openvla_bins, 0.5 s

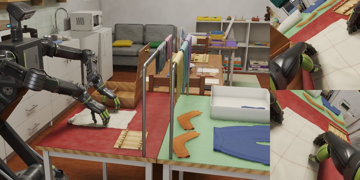R -191 174 1874, 7 91 42, 97 3 -23, 47, tips 15 16 124, 21 78 126, 4 78 126, -12 79 122, -28 81 109. L -151 122 2038, 3 98 17, -97 -1 22, 47, tips 15 -16 124, 21 -78 125, 4 -78 125, -12 -79 121, -27 -80 109. Base. Camera 1527, -1 -95 -30

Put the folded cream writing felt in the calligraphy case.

128 132 130 128 128 128 127 128 128 128 128 128 128 128 128 128 128 128 128 128 128 128 128 131 128 128 128 128 125 128 128 128 128 128 128 128 128 128 128 128 128 128 128 128 128 128 128
